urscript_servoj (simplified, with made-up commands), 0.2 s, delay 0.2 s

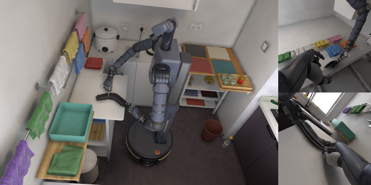R joints 38 38 -76 77 -53 34 87, 466 -68 -12, 6 38 -92, 14 91 38, 0, tips 32 78 94, 29 109 122, 5 40 64, -10 38 59, -22 37 55. L joints -3 34 -79 73 -132 -85 152, 275 103 2, 84 -48 -25, -22 12 -97, 43, tips 15 -9 124, 15 -90 125, 6 -44 75, -10 -40 66, -21 -39 60. Torso joints 848. Base. Camera 257 1202 1370, -4 -69 -73, -99 -4 9
right: servoj([0.6695, 0.6553, -1.3204, 1.3355, -0.9198, 0.5954, 1.5150])
right: rq_move(255)
right: set_thumb([0.032, 0.078, 0.094])
right: set_index([0.029, 0.109, 0.122])
right: set_middle([0.005, 0.040, 0.064])
right: set_ring([-0.010, 0.038, 0.059])
right: set_little([-0.022, 0.037, 0.055])
left: servoj([-0.0572, 0.6000, -1.3864, 1.2703, -2.2986, -1.4864, 2.6571])
left: rq_move(141)
left: set_thumb([0.015, -0.009, 0.124])
left: set_index([0.015, -0.090, 0.125])
left: set_middle([0.006, -0.044, 0.075])
left: set_ring([-0.010, -0.040, 0.066])
left: set_little([-0.021, -0.039, 0.060])
set_torso([0.848])
set_base([0.000, 0.000, 0.0000])

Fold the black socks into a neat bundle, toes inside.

right: servoj([0.6737, 0.6527, -1.3280, 1.3324, -0.9273, 0.5899, 1.5226])
right: set_index([0.028, 0.106, 0.123])
left: servoj([-0.0426, 0.6169, -1.3872, 1.3201, -2.2799, -1.4169, 2.6395])
left: rq_move(170)
left: set_thumb([0.015, -0.018, 0.124])
left: set_index([0.015, -0.077, 0.125])
left: set_middle([0.006, -0.044, 0.074])
left: set_ring([-0.010, -0.040, 0.065])
left: set_little([-0.021, -0.039, 0.059])
set_base([0.000, 0.000, 0.0001])
